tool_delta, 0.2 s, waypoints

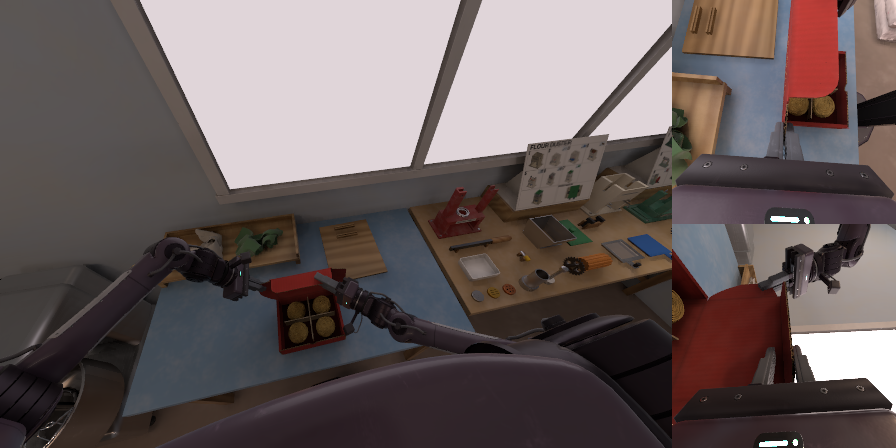R -51 639 311, -88 -4 47, 1 -100 -7, 24. L -236 674 301, 49 87 12, 21 2 -98, 2. Base. Head -16 50. Camera 862, 0 77 64, 100 0 0

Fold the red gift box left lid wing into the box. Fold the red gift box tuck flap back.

R499504501512500513499 L500500501499500500498 B500500500
